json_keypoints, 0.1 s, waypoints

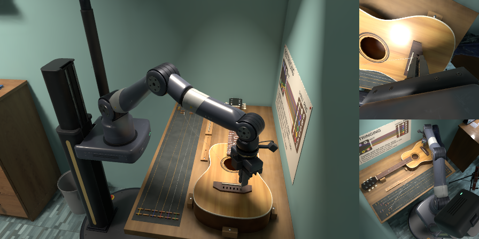R 628 -285 132, 0 1 -100, 58 -82 -1, 6. Base. Camera 568 -975 816, -18 82 -54, 98 19 -4
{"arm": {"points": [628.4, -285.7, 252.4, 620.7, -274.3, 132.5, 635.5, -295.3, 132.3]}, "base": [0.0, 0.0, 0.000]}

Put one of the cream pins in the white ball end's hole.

{"arm": {"points": [628.5, -285.3, 249.1, 622.0, -276.3, 129.2, 633.6, -292.7, 129.0]}, "base": [0.3, 0.5, 0.000]}
